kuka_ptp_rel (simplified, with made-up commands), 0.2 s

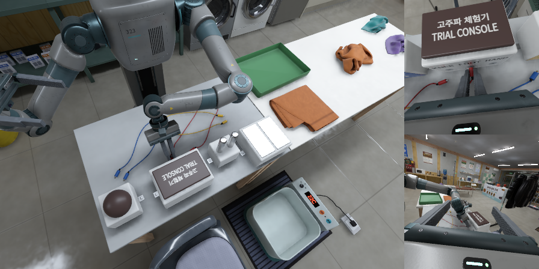R joints 14 46 53 128 -55 87 -14, 386 -374 386, 51 86 -7, 86 -51 3, 128. L joints 79 3 -90 108 51 -99 -79, 567 -108 51, 48 0 -88, 0 -100 0, 12. Torso joints 657. Camera 868 -197 849, -38 29 -88, 49 87 8

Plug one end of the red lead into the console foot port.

R: PTP_REL {A1 0.05, A2 -0.01, A3 -0.27, A4 -0.16, A5 -0.16, A6 -0.02, A7 -0.14}
L: PTP_REL {A1 0.18, A2 0.15, A3 0.08, A4 -1.65, A5 0.10, A6 1.13, A7 -1.41}
L: GRIP(0.0)
